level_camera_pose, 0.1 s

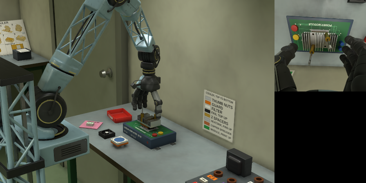R 51 752 1984, 0 100 1, -57 0 82, 125, tips 0 -75 176, 30 73 178, 0 73 178, -30 73 178. Camera 896, 0 32 95, 100 0 0
R513688746500600501443500582125t500500500i500500500m500500500r500500500

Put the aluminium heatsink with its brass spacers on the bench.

R513690746500600501443500582125
